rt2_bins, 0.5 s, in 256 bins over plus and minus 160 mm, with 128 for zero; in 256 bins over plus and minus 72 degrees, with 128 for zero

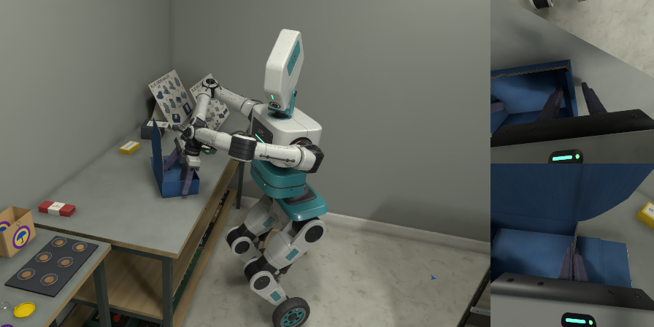R 508 -241 820, 57 -3 -82, -4 -100 0, 2. L 475 -14 838, 20 -1 -98, 0 100 0, 49. Base. Camera 789 1279 1663, -37 -81 -46, -92 37 9

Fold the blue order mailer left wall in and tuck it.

0 128 128 128 128 128 128 255 128 127 128 127 128 128 255 128 128 128
